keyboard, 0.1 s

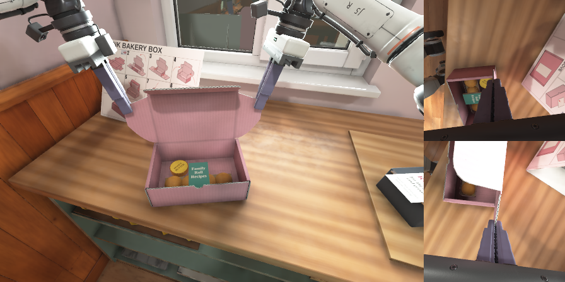R 125 259 449, -23 97 -5, -5 4 100, 2. L -215 254 420, 24 97 -1, -12 4 99, 2. Base. Camera 455, 0 66 75, 100 0 0

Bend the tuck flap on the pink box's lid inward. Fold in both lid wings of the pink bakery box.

R> a1 r1 s9 e9 l1 x2 L> d3 r1 s8 q9 j1 x2
